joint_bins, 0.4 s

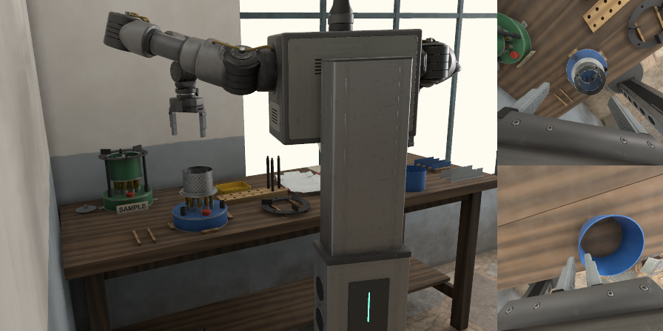R joints 88 41 -123 67 -58 11 -73, 573 -456 112, -1 0 -100, 21 -98 0, 18. L joints 124 57 -125 121 -77 12 112, 431 401 322, 0 0 -100, -61 -79 0, 110. Torso joints 854. Base. Camera -1076 418 582, 96 -14 -25, -16 -99 -3

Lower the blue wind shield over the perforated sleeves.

127 128 128 127 129 128 128 42 128 128 128 128 128 128 128 255 128 128 128 128
